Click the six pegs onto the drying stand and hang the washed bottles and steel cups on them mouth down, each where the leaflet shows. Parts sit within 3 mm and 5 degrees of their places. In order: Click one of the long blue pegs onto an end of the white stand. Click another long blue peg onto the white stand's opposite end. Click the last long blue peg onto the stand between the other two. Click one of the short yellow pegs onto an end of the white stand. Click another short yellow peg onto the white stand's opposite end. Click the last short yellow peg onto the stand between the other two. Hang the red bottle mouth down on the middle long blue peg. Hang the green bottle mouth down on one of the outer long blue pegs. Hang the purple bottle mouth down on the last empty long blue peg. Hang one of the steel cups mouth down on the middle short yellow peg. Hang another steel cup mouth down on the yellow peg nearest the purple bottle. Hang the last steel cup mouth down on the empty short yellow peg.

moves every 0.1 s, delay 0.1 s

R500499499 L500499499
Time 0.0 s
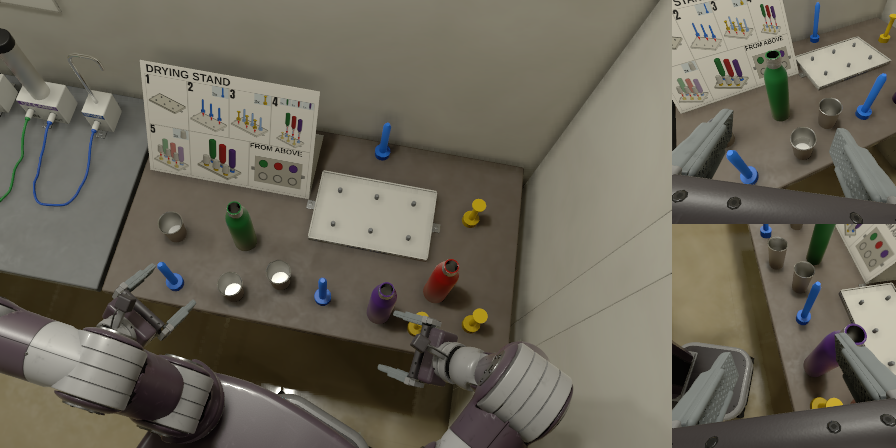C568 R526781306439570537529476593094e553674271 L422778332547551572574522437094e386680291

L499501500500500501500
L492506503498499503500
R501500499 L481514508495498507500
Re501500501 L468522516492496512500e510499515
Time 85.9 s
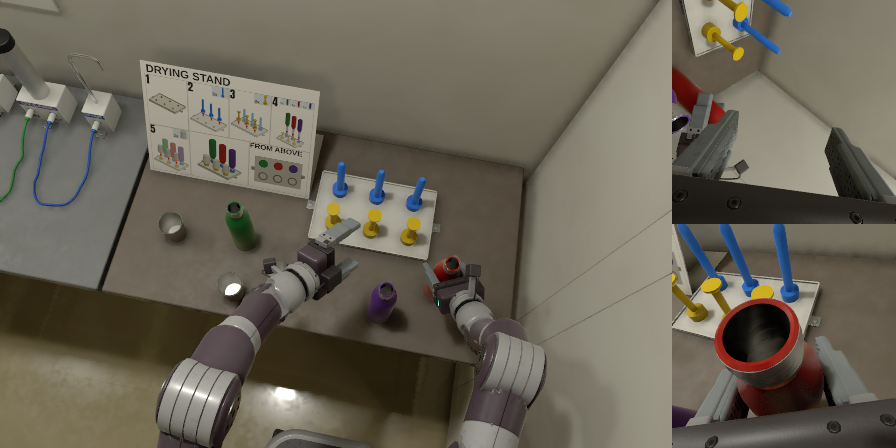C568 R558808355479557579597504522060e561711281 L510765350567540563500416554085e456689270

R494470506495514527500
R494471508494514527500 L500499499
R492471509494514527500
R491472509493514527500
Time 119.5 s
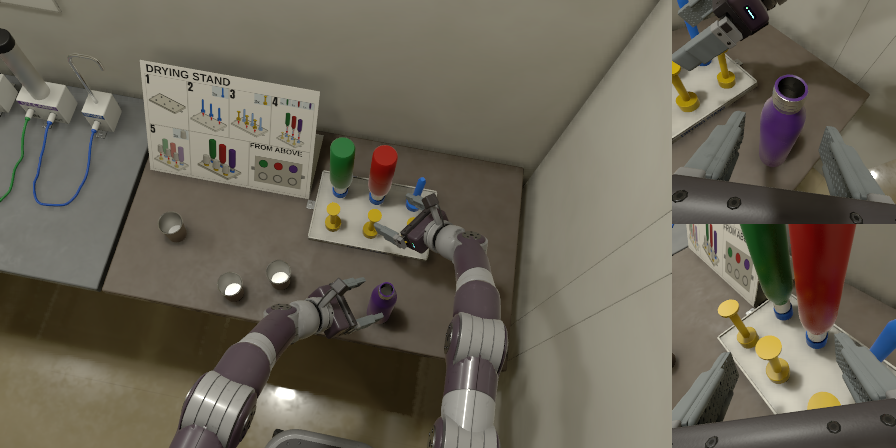C568 R532807384443557559572499569094e555733295 L522801331574558534542500409094e460715270

L522524509
L522524509
L519522508
L516517506
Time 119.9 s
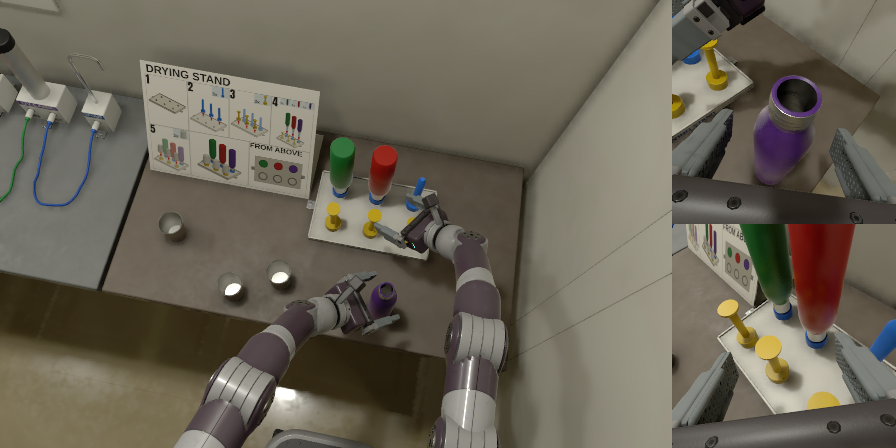C568 R533807384443557559572500569094e555733295 L531812335574558534542500409094e466725276

L512512504
L506506502
L501502500
hold
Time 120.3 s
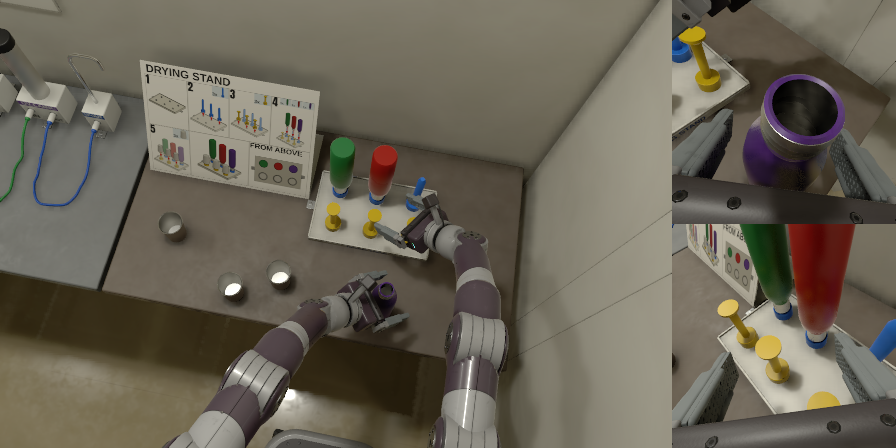C568 R533807384443557559572500569094e555733295 L534815336574558534542500409094e468729278

hold
R499499499500500500491 L500499499500500499460
hold
hold
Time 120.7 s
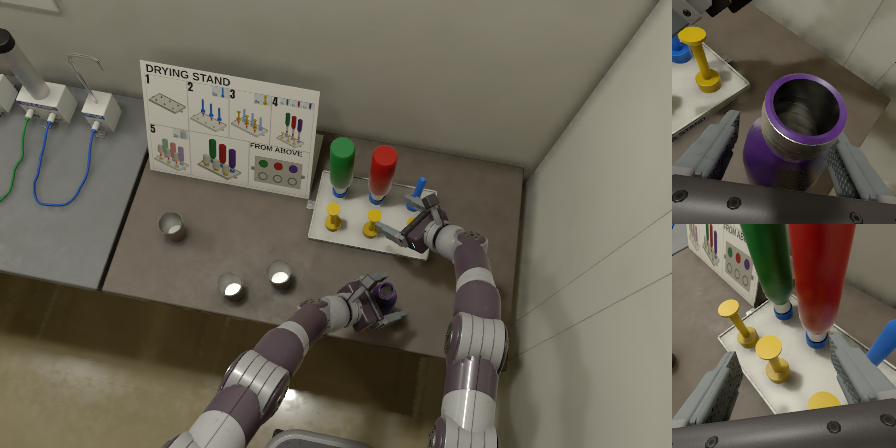C568 R532807384443557559572500569085e555733295 L534815336575557534542500409059e468729278

hold
R500498498499501501500
R501494494497505505500
R501488489494509510500
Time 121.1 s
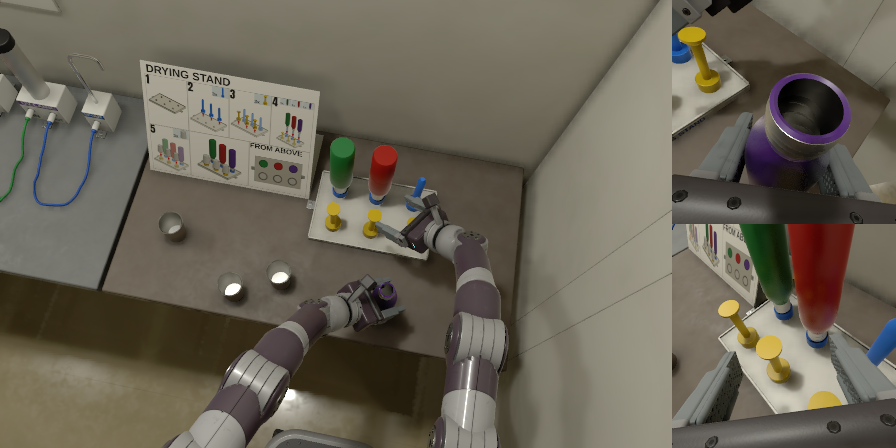C568 R533805382443557560575505566085e555731294 L534815336575557534542500409059e468729278

R502482484491514515500
R502479481488517519500
R502478479487518520500
R503478479487518520500
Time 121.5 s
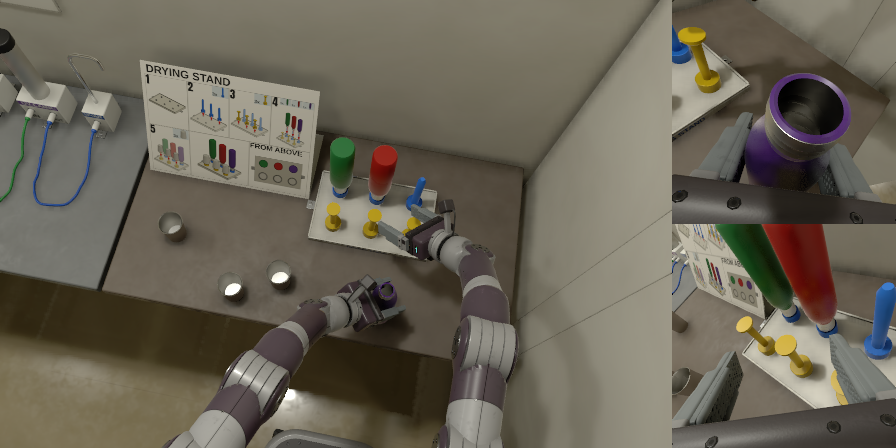C568 R534797375444552565583536542085e556721290 L534815336575557534542500409059e468729278

R503477479487518521500
R503477480487518521500
R503478480487518521500
R503478479487518520500
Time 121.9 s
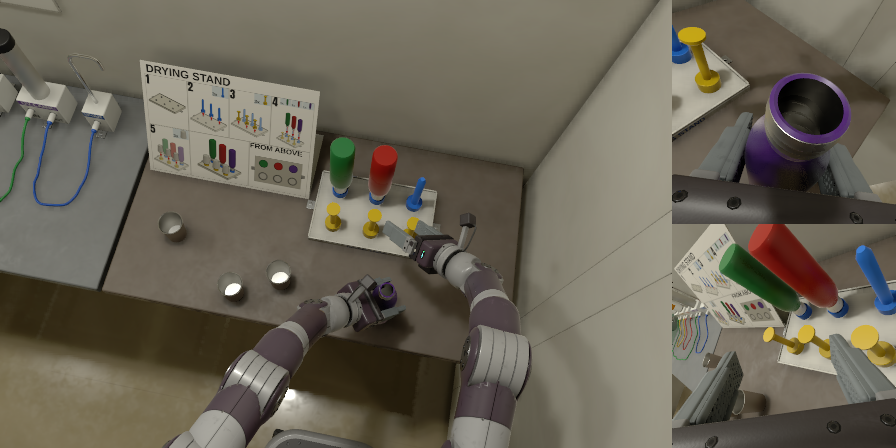C568 R536789367447548570577562515085e556709283 L534815336575557534542500409059e468729278

R503478479487518520500
R503478480487518520500 L499497499
R503478480487518521500e498487489 L499487501e500487502
R503478479487518521500 L498475503498498499500
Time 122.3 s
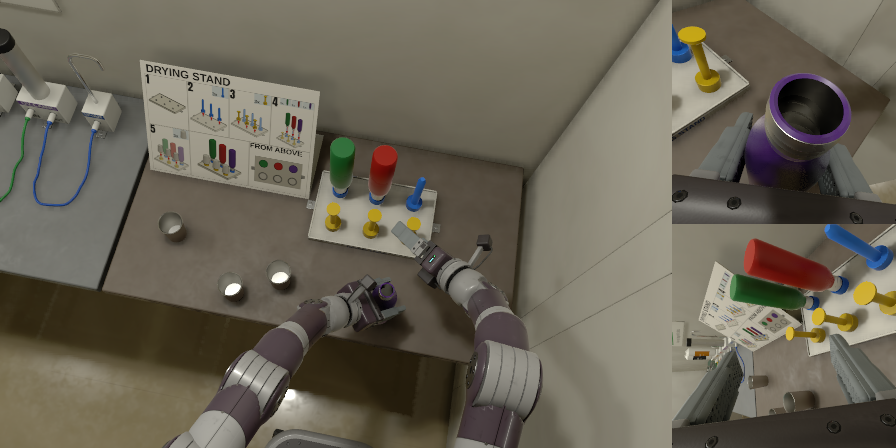C568 R538781359452547574554582483085e555699275 L534814337574557534542500409059e468727278

R503478478487519520500 L498471506491492495500
R503479478487518520500 L497473507484485490500
R503479479487518520500 L496475510481481488500
R503479480487518520500 L495477513481481488500
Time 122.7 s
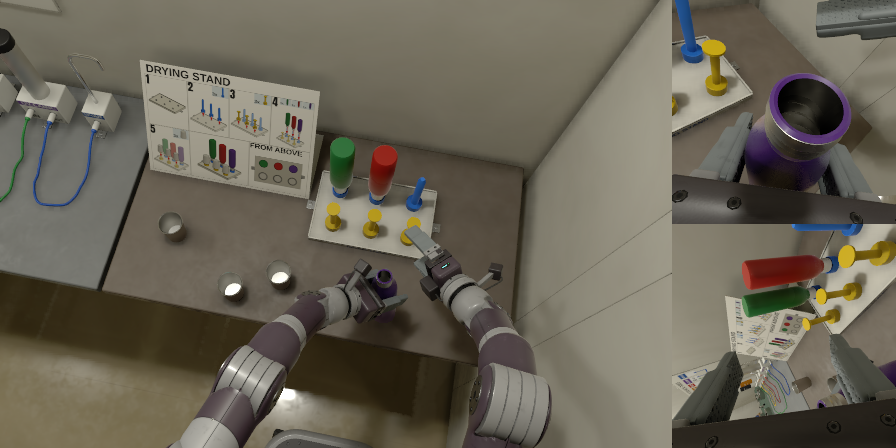C568 R539772350459548578520588457085e553689266 L533803340574556537557477421059e467718279

R503480481488517519500 L494479515481481488500
R503483483489515517500 L494480515480481487500
R502486486491512514500 L494481516480481487500
R501489489493508510500 L494481517481481487500
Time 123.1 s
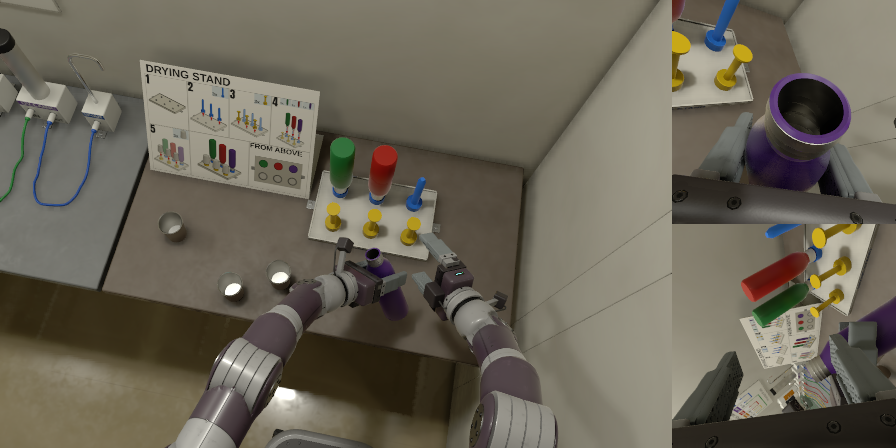C568 R541765343464551579487581442085e550682257 L531795347573554541568446450059e467712281

R500493494496504505500 L494481517481481486500
Re499498497 L494482517481481485500e500487509
R499499499500500500500 L493482517481482486500
L493482517482482486500
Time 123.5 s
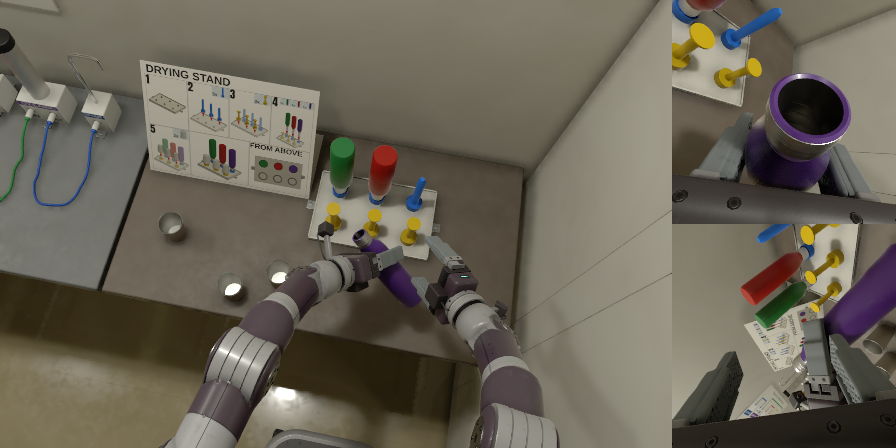C568 R541764341465552578481578440085e550680255 L528786355572551547561421492059e466707284

L493482517482482485500
L492481515481482484500
L490480510481483484500
L488479504482483484500
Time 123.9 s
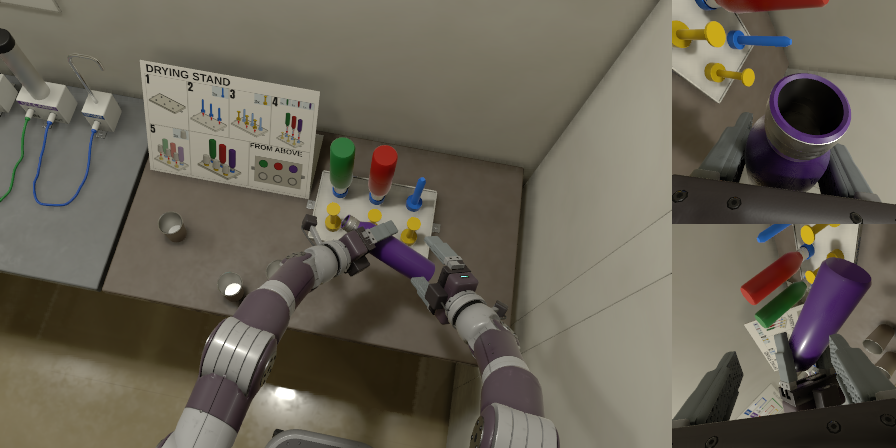C568 R541764341465552578482578440085e550680255 L524779361570549552539413529059e465702286

L488480498484484485500
L488482494486486487500
L488485491490491491500
L489487490495496495500
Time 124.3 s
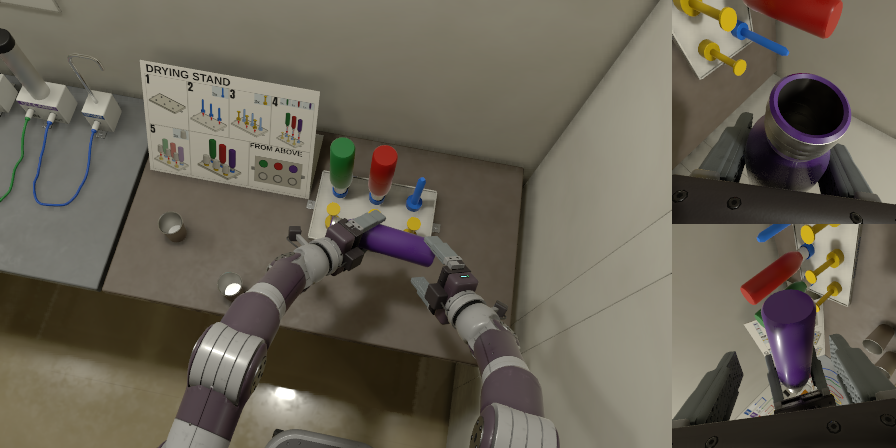C568 R541764341465552578482578440085e550680255 L520773359569547555519415549059e462696281

L493492493498499498500
hold
hold
hold
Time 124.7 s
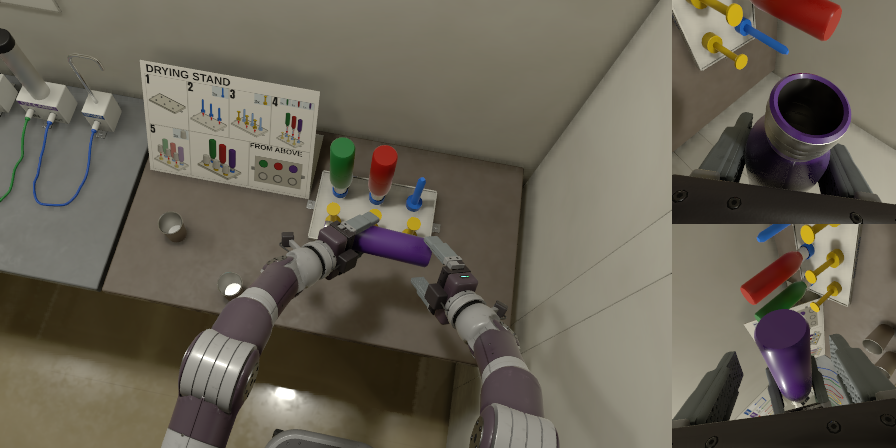C568 R541764341465552578482578440085e550680255 L518771358569547555517415551059e461695280

hold
hold
L500498498
L500498498
hold
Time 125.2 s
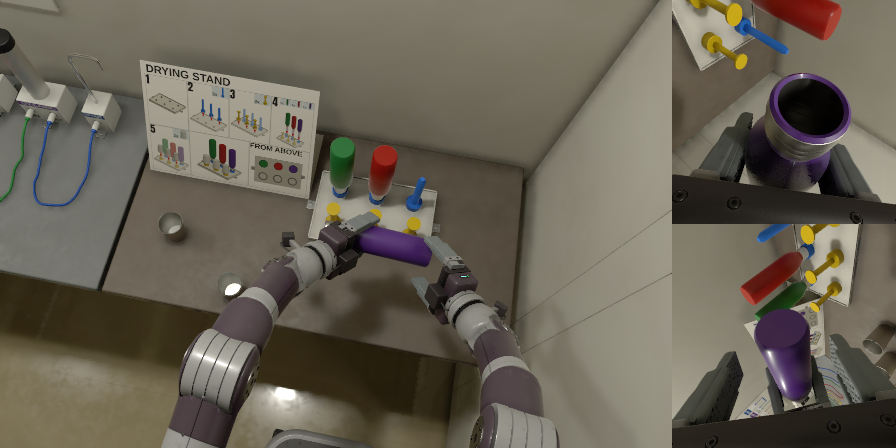C568 R541764341465552578482578440085e550680255 L518771358569547555517415550059e461694280

hold
R495504507e498509504 Le499503497
R491510516500501501500
R488514521
R487514523500501500500 L499498499
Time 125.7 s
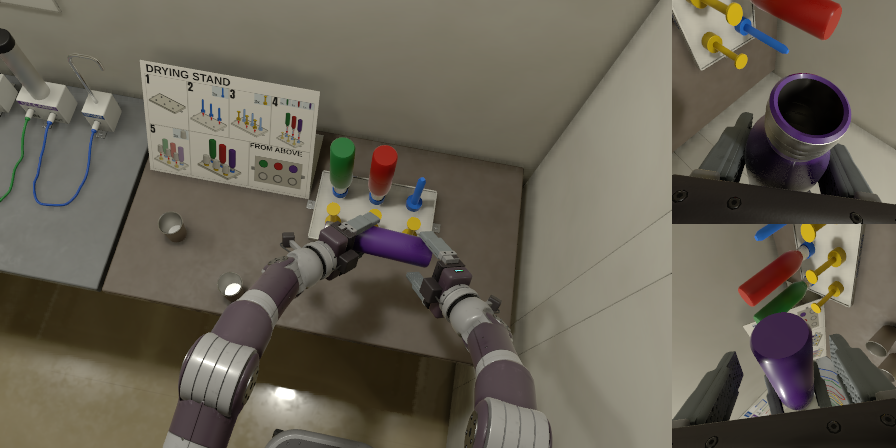C568 R537769348465552578480578440085e549685259 L518770358569547555517415550059e461695279

R488513520
R491509515
R495504507
R498501501 L500499498
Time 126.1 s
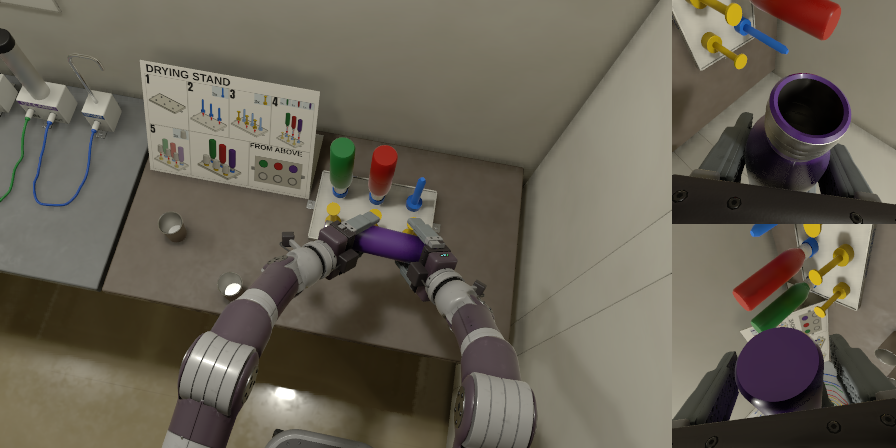C568 R534772354465552578480577440085e547689266 L518771358569547555517415550059e460695279

hold
hold
R500499499500500500469
hold
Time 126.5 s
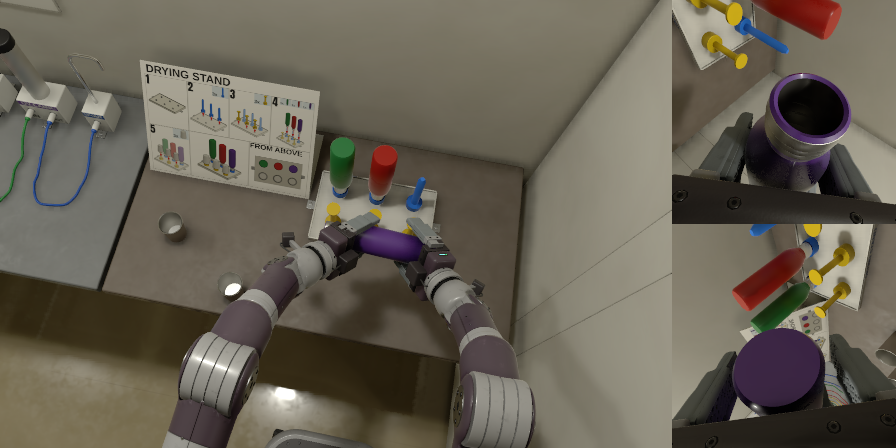C568 R534772354465552578480577440059e547689266 L518771358569547555517415550059e461695279

hold
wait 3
L499499499500500500535
hold
hold
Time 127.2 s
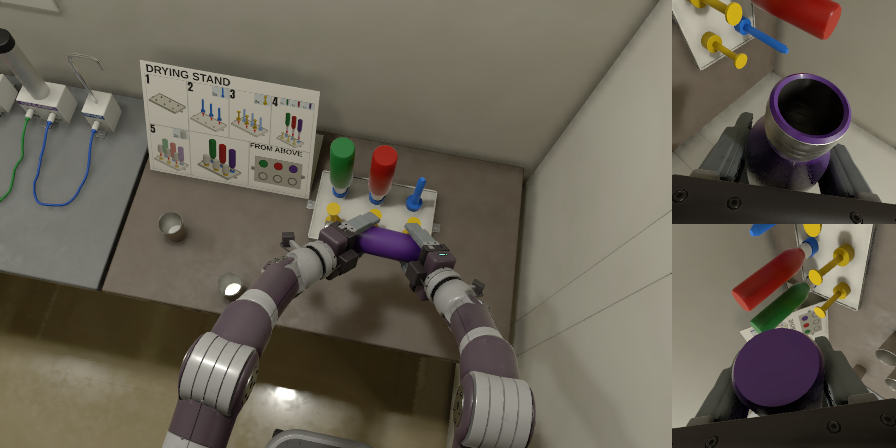C568 R534772354465552578481577440059e547689266 L518771358569547555517415550094e460695279

hold
hold
L500499498
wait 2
R500497503501499497500
R503495512503495490500
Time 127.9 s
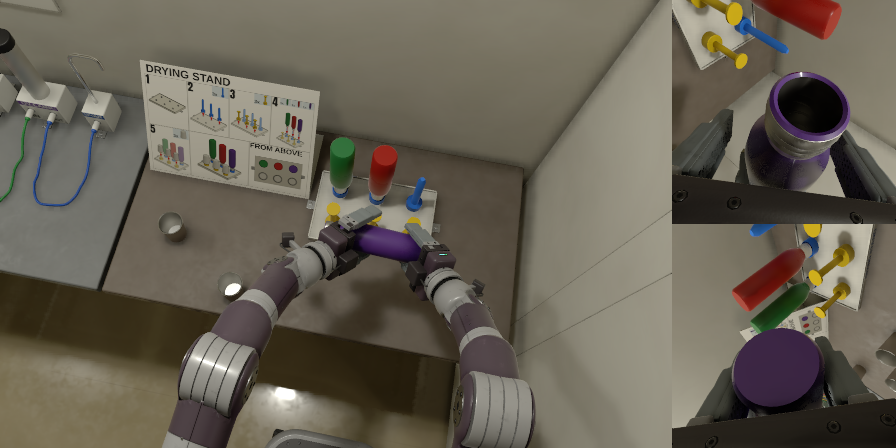C568 R534772355466552578482578440059e547689266 L518771357569547555517415550094e460695279

R505493521505491482500 L494497495
R507491528507489476500 L485492489
R508490532508488473500 L483496489502502502500
R508488533509487472500 L489510498506505507500
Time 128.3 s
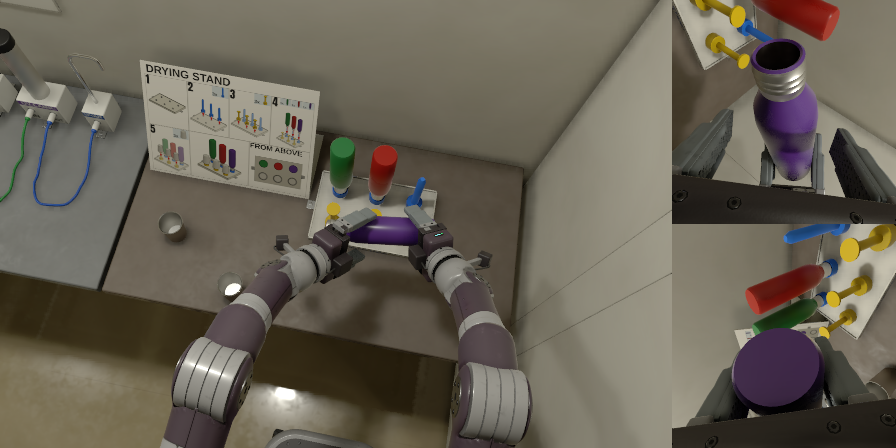C568 R537769366471556578517583447059e547691270 L514769354569547555518415549094e458693276

R509488534509486472500 L498521506511509512500
R510489535509486472500 L504524511515512516500
R510489535509487472500 L507521511518514519500
R509488534509487472500 L507520510519514520500
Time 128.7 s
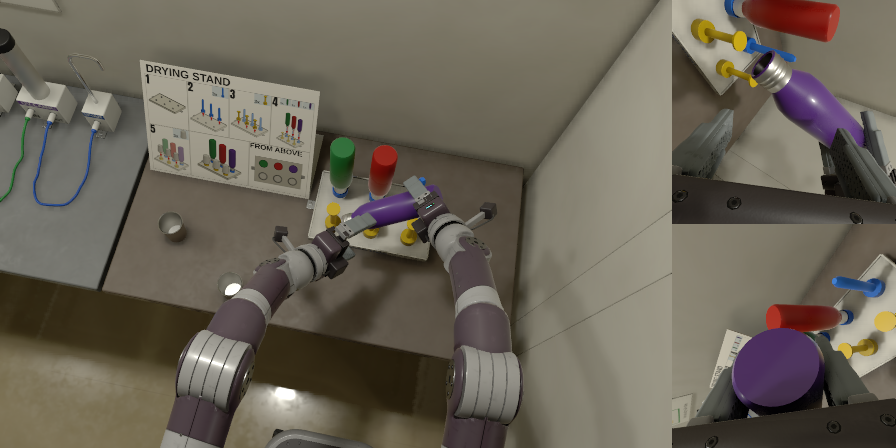C568 R541765381478557579559572465059e547696277 L515779359568551553544414527094e460699281

R509487533509486472500 L506519509519514520500
R509487533508486472500 L506519510519514520500
R509487534508487472500 L507519511519515520500
R508487535509487472500 L507519511519515520500
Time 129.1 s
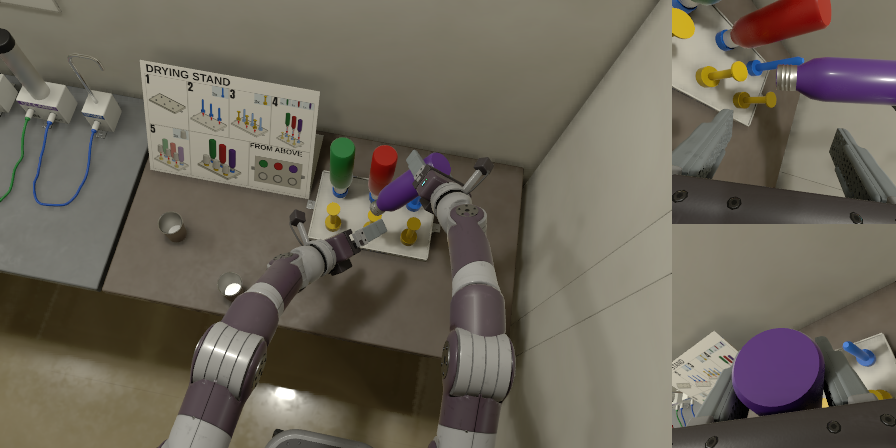C568 R545761396485555582589544487059e547703284 L518787363564555554569428491094e463707285

R508489533509487473500 L506520511519514520500
R508491530508488475500 L506519510519514519500
R507496524507490479500 L506519510519514519500
R504502517505492484500 L506519511519515520500
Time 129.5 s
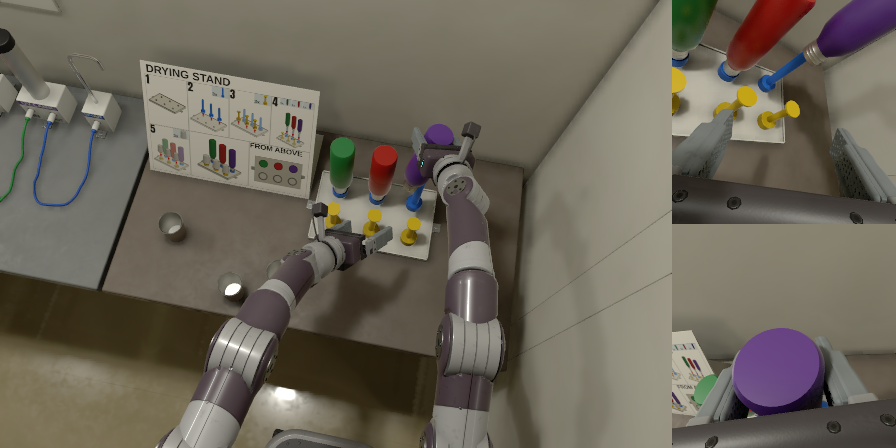C568 R548758409489550586599510507059e547714292 L520796369559557557580457459094e466716288

R502505509503495489500 L506518510518514519500
R500502503502497495500 L506516509517512517500
L505513508515510515500
R500498497 L503510506512508512500
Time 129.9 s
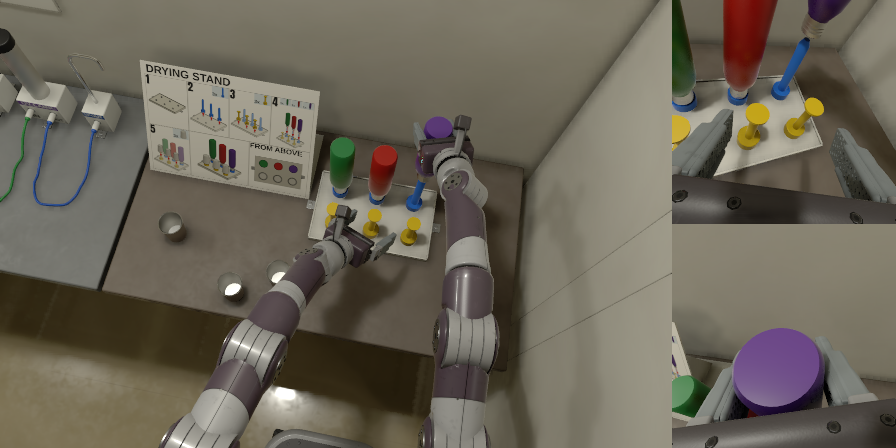C568 R548759412490548587599500512059e548718294 L523804374555558560576494436094e468726289

R500499497 L502506503507506507500
L500502501503503503500
hold
L499499499
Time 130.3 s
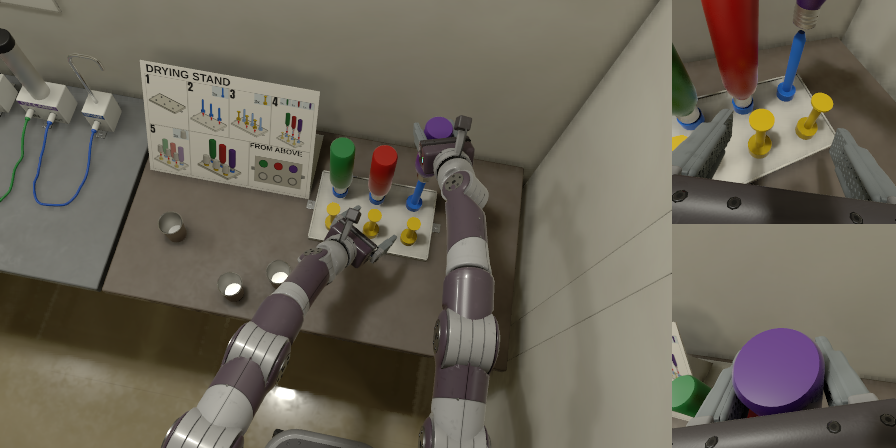C568 R548759412490549587599500512059e548718294 L524806374555558561574500433094e469729289

hold
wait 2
R500499497
hold
hold
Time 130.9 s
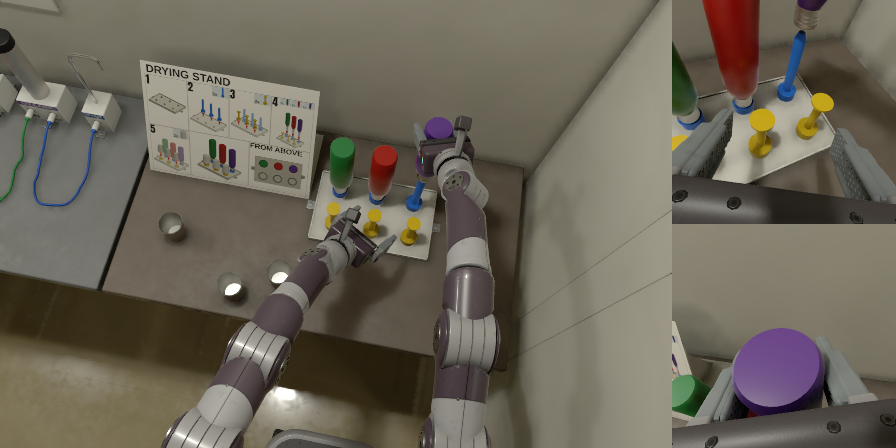C568 R549759412490549587599500512059e548718293 L524806374555558561574500433094e469729289

hold
R500507498e500511501
R501517499
R500533499
R500543499501500500500
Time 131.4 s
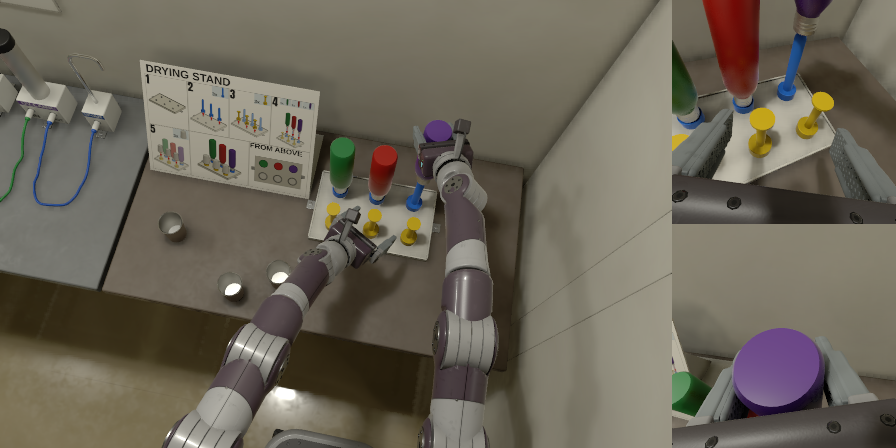C568 R549767412490549587599500512059e548723294 L524805374555557561574500433094e469730289

R499552498
R500550497
R499543497
R499534497
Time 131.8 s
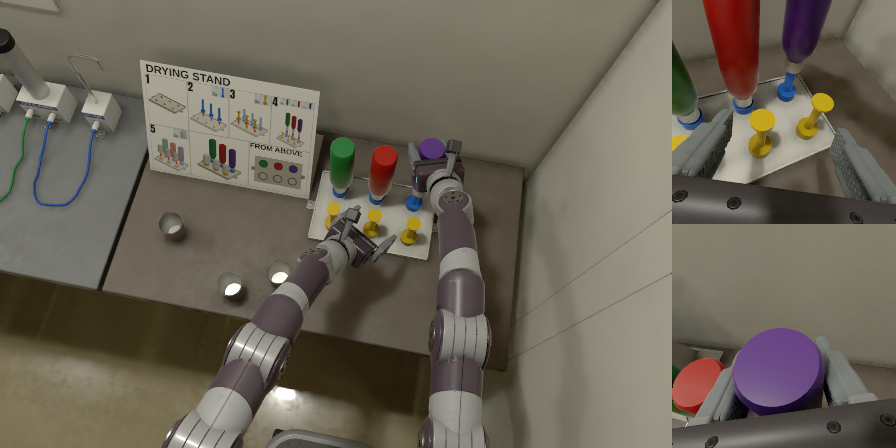C568 R549788412490548587599500512059e548736297 L524806374555558561574500433094e469730289

R499525497
R500517497
R500508498
hold
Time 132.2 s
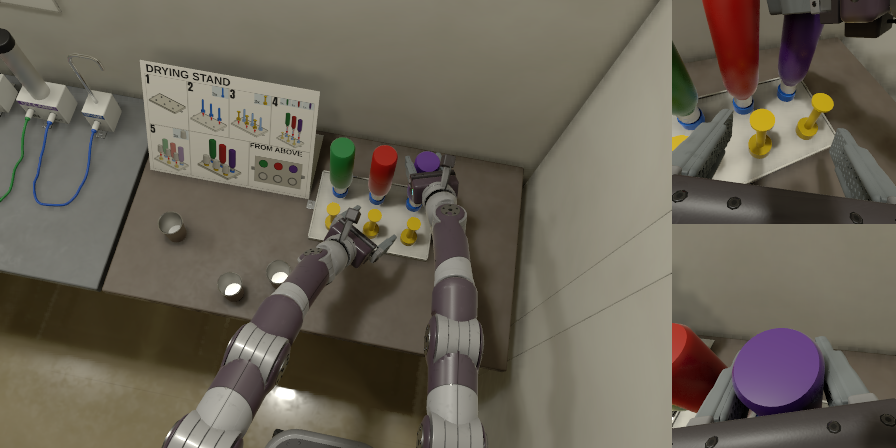C568 R549795412490548587599500512059e548743297 L524806374555558561574500433094e469730289

R499502497
hold
hold
R499498498
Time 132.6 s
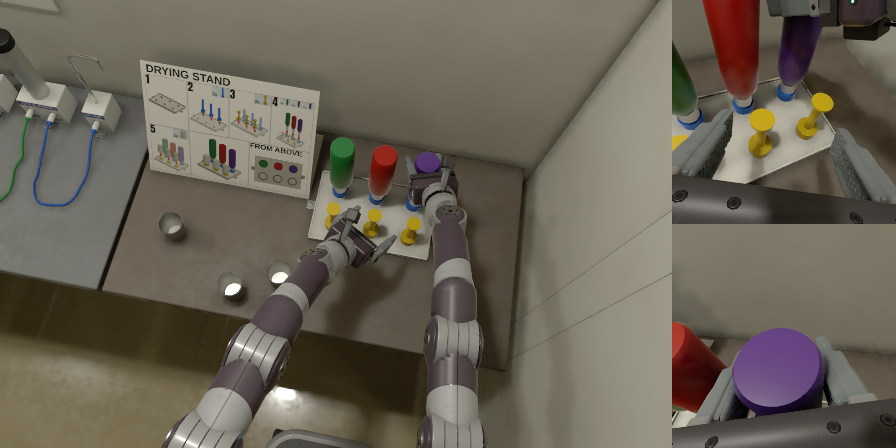C568 R549795412490548587599500512059e548743297 L524806374555557561574500433094e469730289

R499495498
hold
R498496498
R498500498
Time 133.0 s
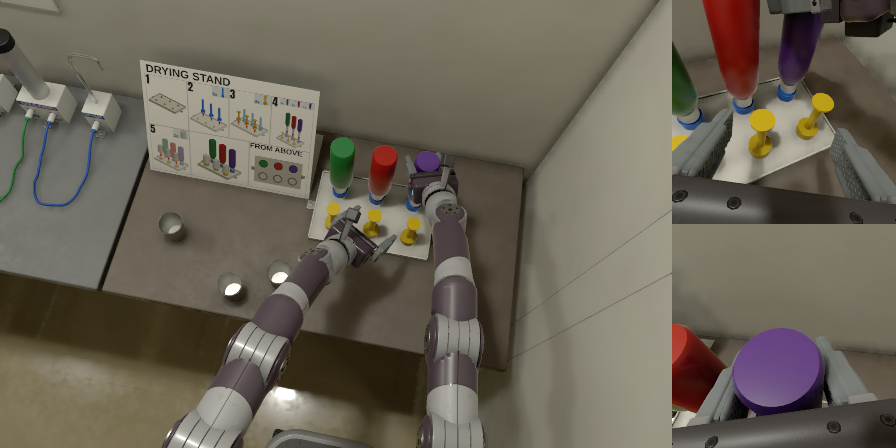C568 R548795412490548587599500512059e548742297 L524806374555558561574500433094e469730289

R499502498
R500502498
hold
hold
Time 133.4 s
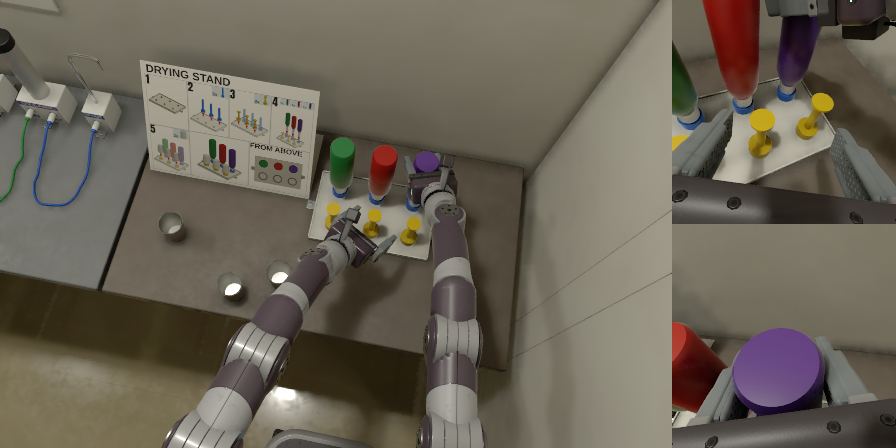C568 R549795412490548587599500512059e548743297 L524806374555558561574500433094e469730289

R500500497500500500513 L488501493500498500500
L476503487499496500500
L464505481499494501500
R499497498 L457506477498493501500
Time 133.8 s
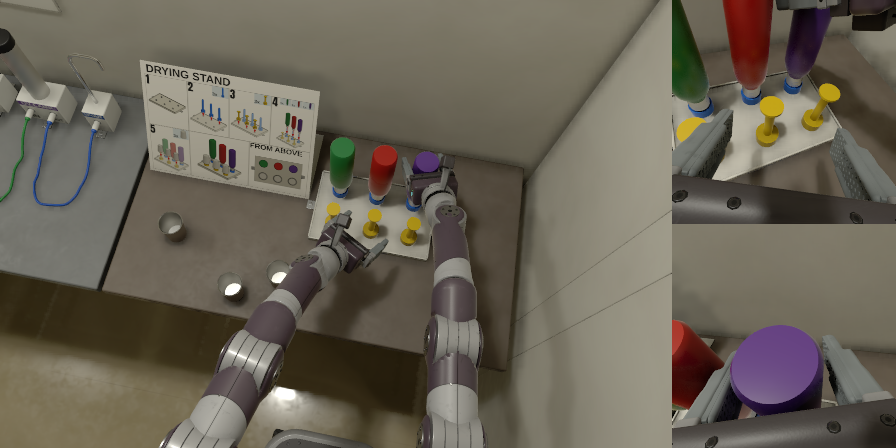C568 R549796412490548587599500512072e548743297 L512807369551559563578500438094e464729284

L453506475498493501500
R499497496 L452506475498493501500
R501493486 L452506475498493502500
R502487475500501501500 L453505475498493502500
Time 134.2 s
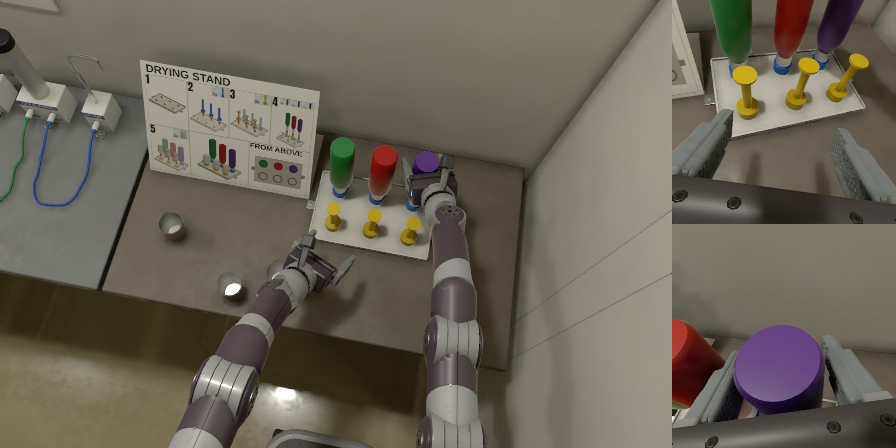C568 R549794409490548587599500512072e548741295 L493810359543561566584500446094e456724275

R502483463497504509500 L453503475498492502500
R500482457493507517500 L452503475498492501500
R498483455490509524500 L452503475498492501500
R495485456489510527500 L452503476498493502500
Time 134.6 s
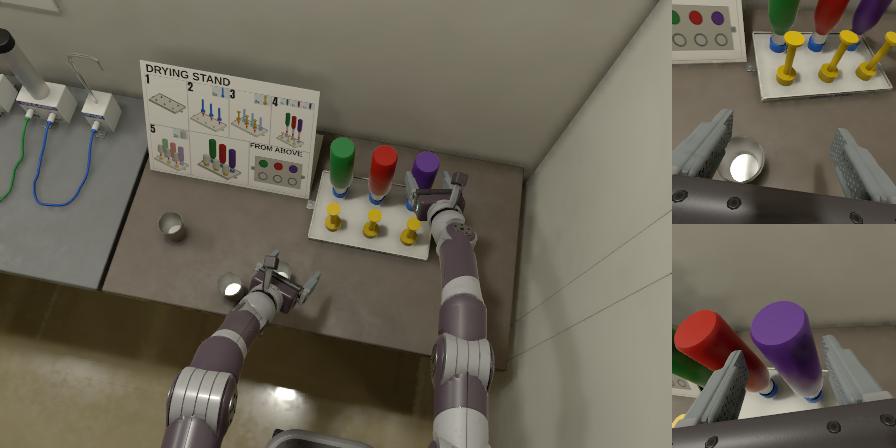C568 R549788394487552584598522502072e549726284 L475811350536563569589499454094e450717271

R489489457488511528500 L452504477498493502500
R482492458488511528500 L451505477498493502500
R477493460488511529500 L451505477498494501500
R474494461488511529500 L452506478
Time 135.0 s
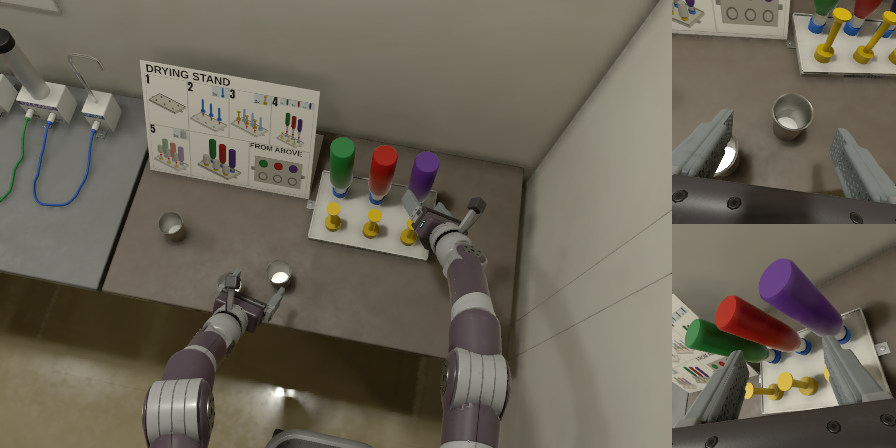C568 R543784377477558578580557481072e548711276 L455813340529565570593500462094e442714267

R472495462488511529500 L455508481
R470496463488511529500 L460510486
R470496464488511528500 L472513495
R470497464488510528500 L484514501
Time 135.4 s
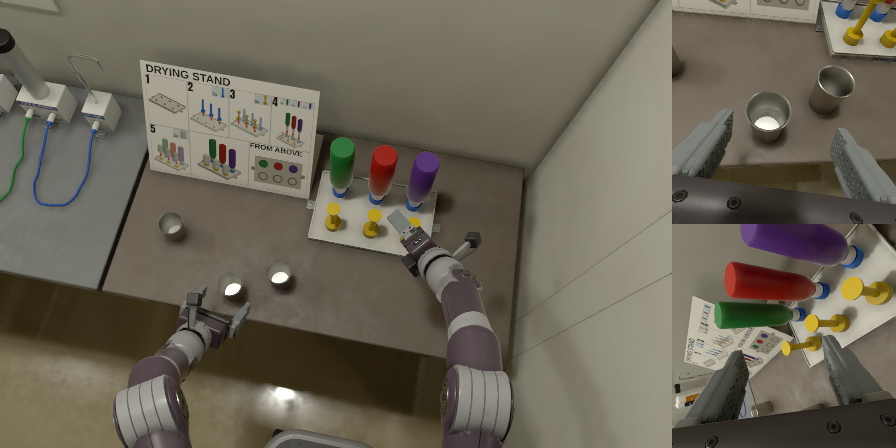C568 R531782361466559574547578459072e546702269 L439817335529565570593499463094e433716269

R470498463489510529500 L494509502
R471498464489511529500
R473497466489510527500 L500499499
R475497470490508524500
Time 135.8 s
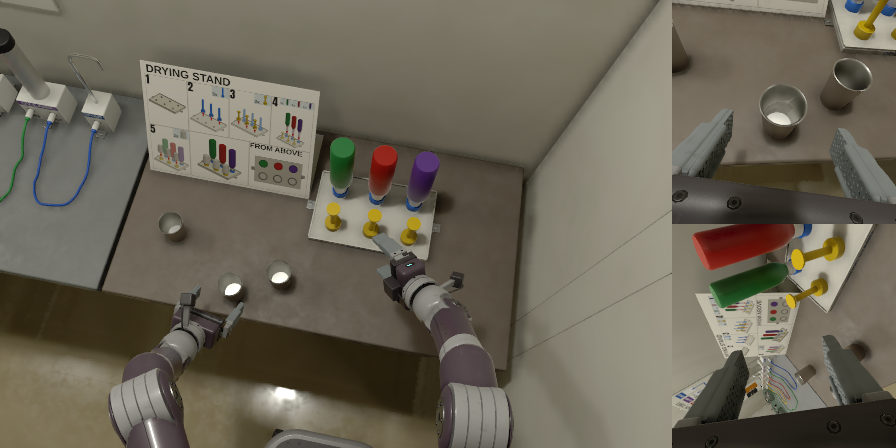C568 R520782347455554571506581442072e543697262 L438820336528566570593500463094e432718270

R480498476493507519500
R485499481495505514500e496500491
R491499488497502508500e498501494
Re500501498
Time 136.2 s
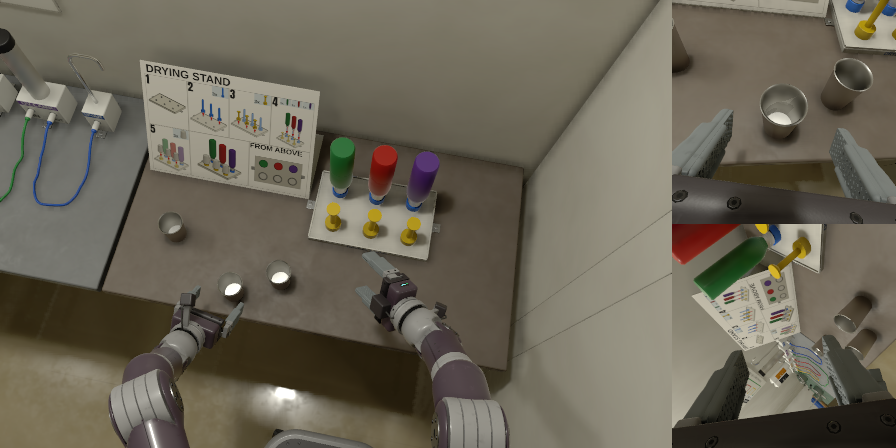C568 R513782339449549571485576436072e541697259 L438820336528566570593500463094e432719270

R500499499499500501500
hold
hold
hold
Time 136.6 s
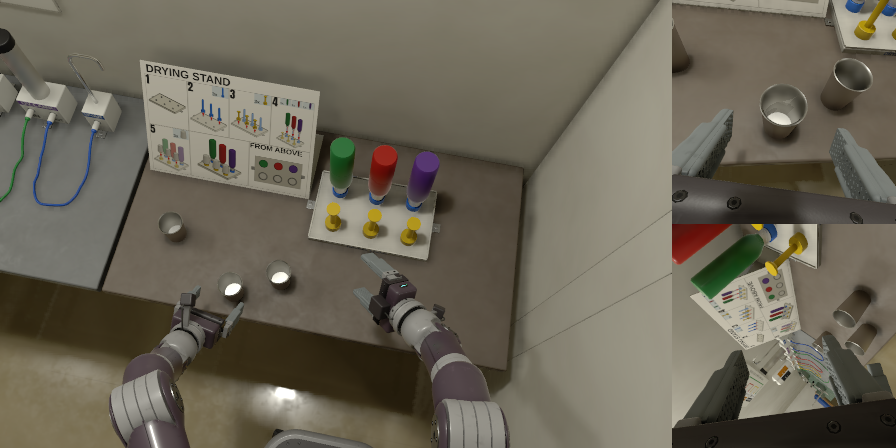C568 R513781339449550570484575436072e541697259 L438820336528566570593500463094e432719270

hold
hold
R501499499
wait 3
L503507506
L506515514e499513519
L509521519e498516529
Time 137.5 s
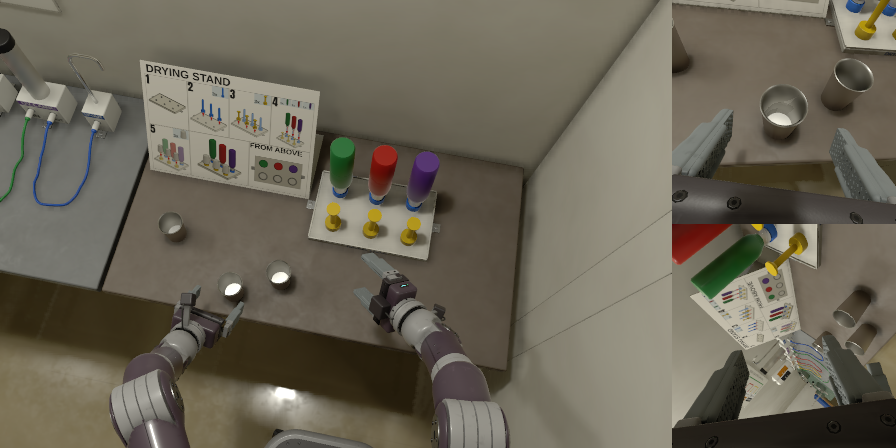C568 R513781339449550570484575436072e541697259 L438822338528566570593500463094e432721273

R500500500 L509523521e499517531
L508520519e501517526
L506514513
L503506506
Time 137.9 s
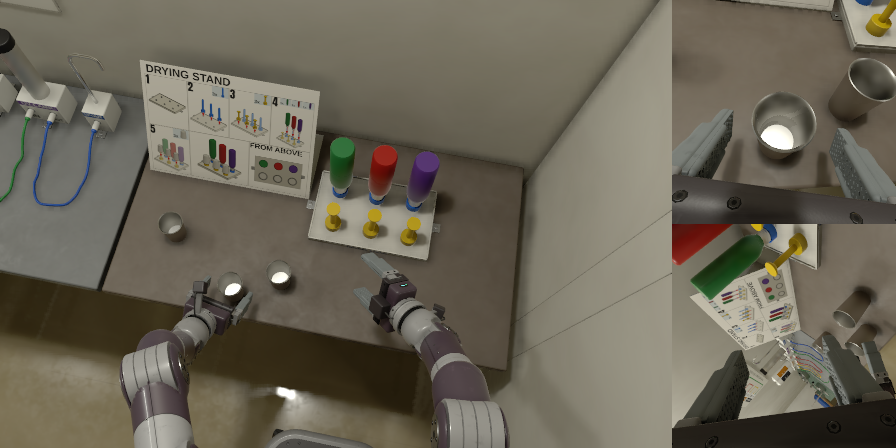C568 R513782340449550570484575436072e541697259 L442832347528566570593500463094e432728284

L502501501
hold
hold
hold
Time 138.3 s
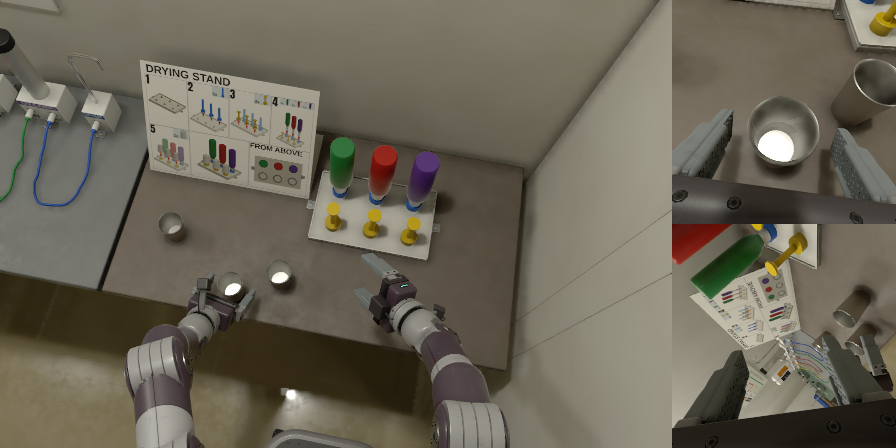C568 R513782339449550570484575436072e541697259 L442833347528566570593500463094e432729284

hold
hold
L500499500
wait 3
R501499499500500500508 L501499499500500500460
L501499499500500500460
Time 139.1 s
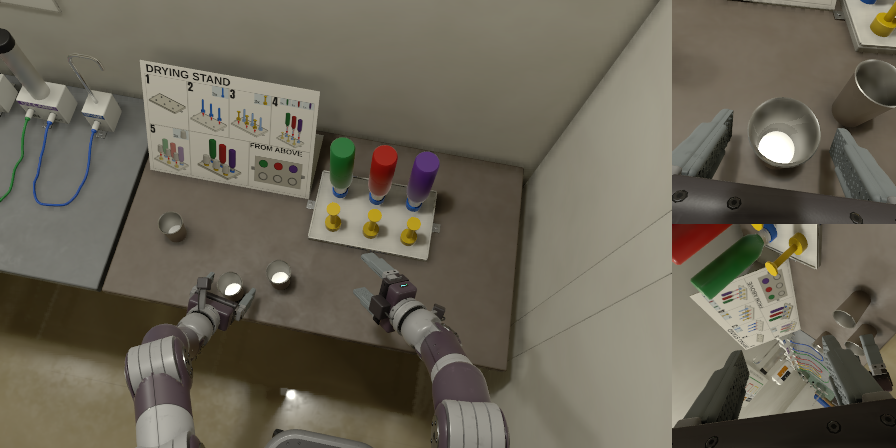C568 R513782339449550570484575436074e541697259 L442833348528566570593500463094e432729285

L500499499500500500460
L500499499500500500460
L500499499500500500490
L500499499500500500490
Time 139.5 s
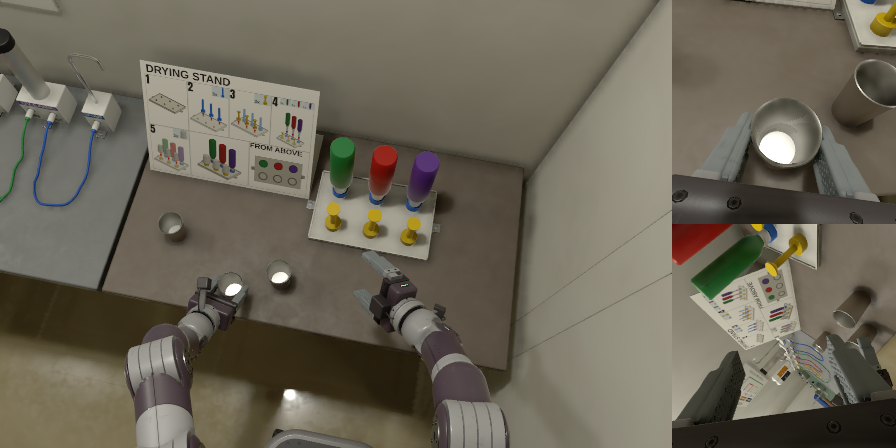C568 R513782340449550570484575436080e541697259 L442833348528566570593500463057e432729285

R503494497 L501492499500500500490
R509485495499499500500 L503479498500499499500
R513479494498498500500 L509467497496496494500
R513480494497498500500 L517460494490491485500
